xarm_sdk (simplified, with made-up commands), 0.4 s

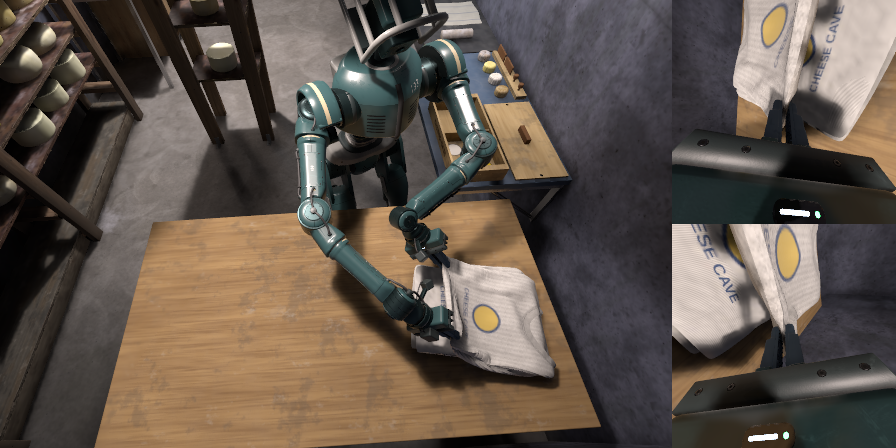R 716 -155 135, 51 57 -64, 33 56 76, 6. L 537 -51 131, 58 43 -69, -37 -62 -69, 7. Base. Camera 786 -506 1060, -48 21 -85, 45 89 -3
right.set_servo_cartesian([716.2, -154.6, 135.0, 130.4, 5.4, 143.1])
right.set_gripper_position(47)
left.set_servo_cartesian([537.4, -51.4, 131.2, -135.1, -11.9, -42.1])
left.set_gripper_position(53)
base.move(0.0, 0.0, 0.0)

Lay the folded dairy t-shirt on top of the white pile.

right.set_servo_cartesian([709.5, -165.8, 122.2, 132.2, 5.5, 144.3])
right.set_gripper_position(31)
left.set_servo_cartesian([529.6, -62.5, 118.1, -136.0, -12.8, -40.0])
left.set_gripper_position(52)
